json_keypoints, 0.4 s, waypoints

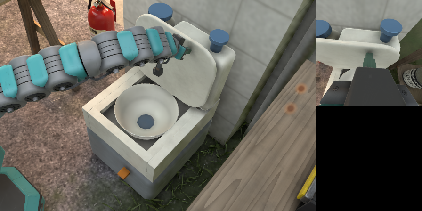R 822 370 714, 55 55 -63, 71 -70 0, 0. Camera 614 -363 1447, 10 56 -82, 99 -7 7
{"arm": {"points": [756.4, 304.3, 790.1, 815.0, 377.0, 714.0, 829.1, 362.9, 714.1]}}

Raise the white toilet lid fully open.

{"arm": {"points": [710.6, 256.9, 809.6, 755.2, 343.7, 733.6, 797.6, 301.3, 733.7]}}
